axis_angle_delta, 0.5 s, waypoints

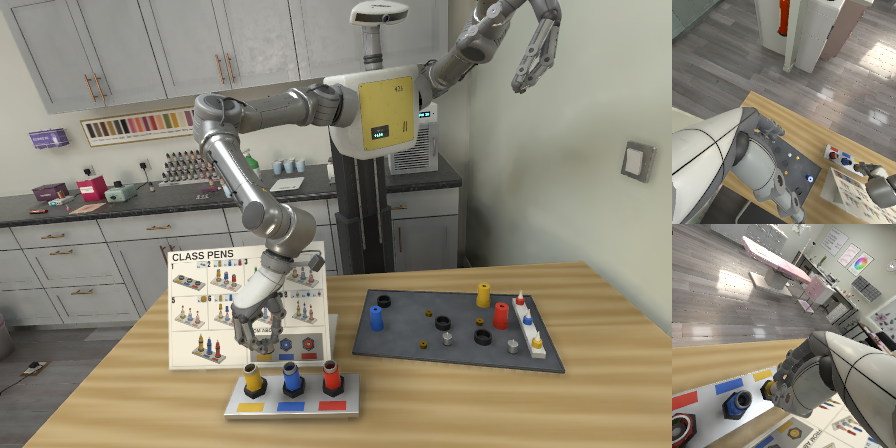R 568 -642 135, 0 0 -100, 14 -99 0, 12, tips 16 34 134, 26 62 135, 7 63 135, -11 47 60. L 693 -204 585, -42 -54 -73, -79 -17 59, 104, tips 9 10 133, 25 -112 135, 6 -113 135, -11 -113 131. Base. Camera 1109 -708 593, -83 38 -40, 46 88 -12

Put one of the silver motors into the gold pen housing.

right position: -1.5 -4.1 -2.6; rotation: -0.59 -0.24 0.77 0.7; gripper: 0.0; thumb: 0.0 1.6 -0.5; index: -0.3 -0.8 -0.3; middle: 0.0 -0.8 -0.3; ring: 0.0 0.0 0.0
left position: 0.1 0.0 0.0
base: 0.0 0.0 0.0
